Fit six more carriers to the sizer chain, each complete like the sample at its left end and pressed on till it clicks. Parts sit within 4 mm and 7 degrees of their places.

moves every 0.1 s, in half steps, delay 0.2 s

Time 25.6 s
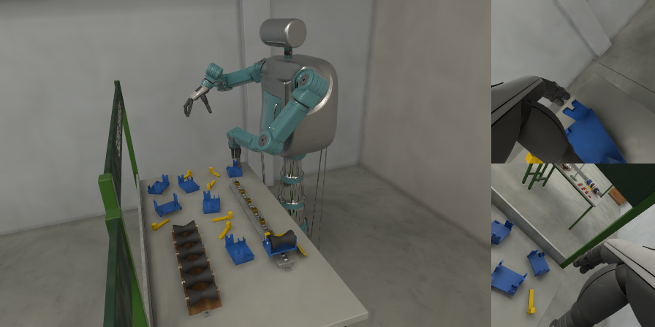C525 R432621675500600500406500466096t515488623i521606624m504606625e461600752 L476697684500600500521500402096t515520619i521387620m504387622e518638601

L501518498i500501500m500505502
Lt500500499m500505501
Lt501498500i500501500m500505500
Lm500505500
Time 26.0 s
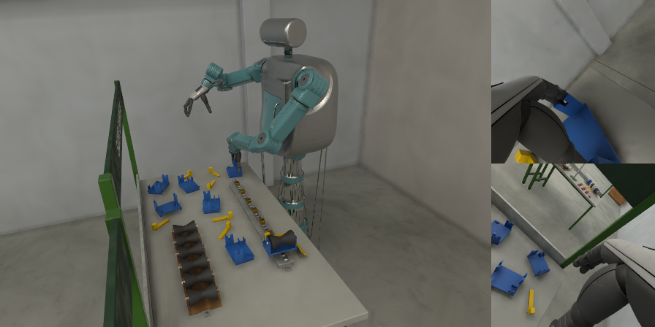C525 R433621675500600500406500466096t515488623i521606624m504606625e461600752 L476702684500600500521500402096t514520620i521389622m504393625e517637602

Lt500497501i500502501m500499500
Lt500491503i500505502m500500501
Lt500487504i500508503m500502501
Li500509503m500504501
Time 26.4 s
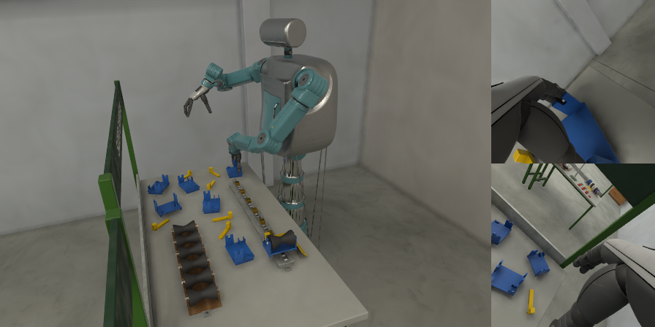C525 R432621675500600500406500466096t515488623i521606624m504606625e461600752 L476703684500600500520500402096t515518620i521389622m504397625e517637602

Li500510503m500505500
Li500508502
hold
L502484497500502500500e492494487
L503452490500508500500i500507503m500506501e476480465
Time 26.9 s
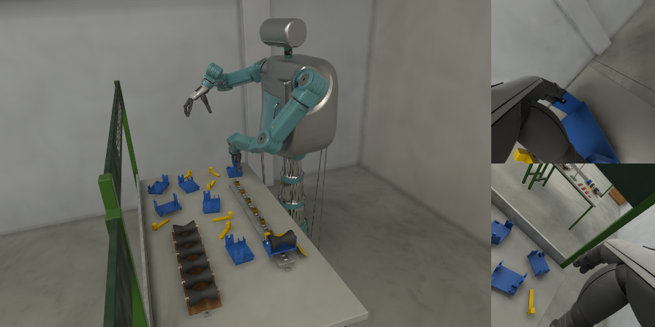C525 R432621675500600500406500466096t515488623i521606624m504606625e461600752 L476703683500600500521500402096t515513622i521391622m504395625e517637602

L505428466500520500500e468472442
L510426435500534500500e471466424
L511442409500546500500
L513462396501556498500t499494502
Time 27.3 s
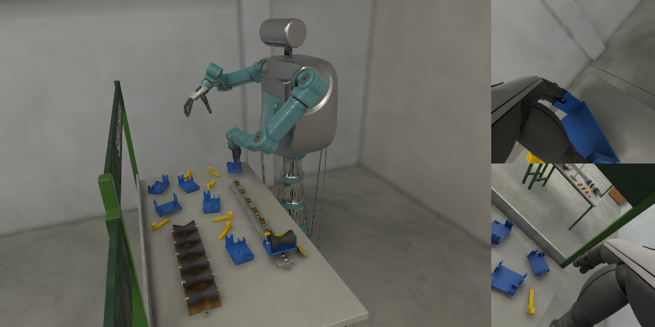C525 R432621675500600500406500466096t515488623i521606624m504606625e461600752 L477693679500600500511500401096t515512622i521389621m504395625e513634596

L515482390501560498500
L517492389500560497500
L515498387498560499500
L514498389498562499500
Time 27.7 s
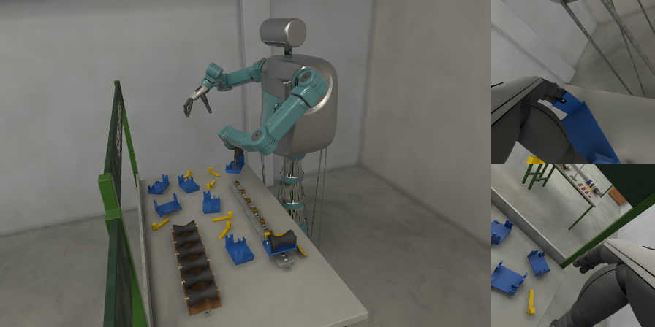C525 R432621675500600500406500466096t515488623i521606624m504606625e461600752 L480686657500600500472500404096t515515622i521390622m504396626e511628580

L515500387500562497500
L515500387500560497500
L517500389498560499500
L515500390498560499500
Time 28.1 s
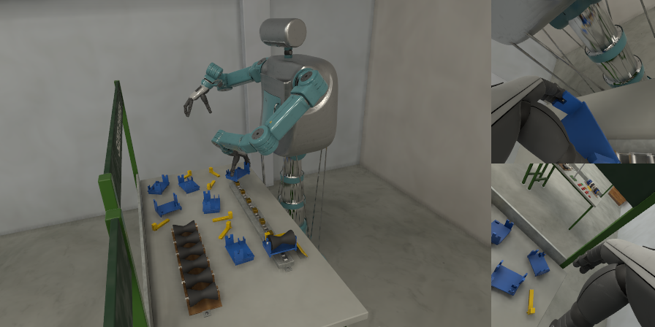C525 R432621675500600500406500466096t515488623i521606624m504606625e461600752 L483686631501600500431500428096t515515622i521390622m504396626e511622568

L513500396498556499500
L511500409498548499500e501476471
L509502437500534500500e501482478
L505500469500518500500
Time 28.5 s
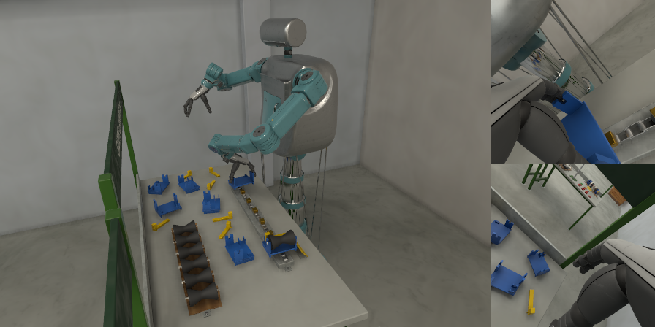C525 R432621675500600500406500466096t515488623i521606624m504606625e461600752 L486686612500600499410500456096t515515622i521390622m504396626e512619563

hold
L500500500498500499500
hold
hold
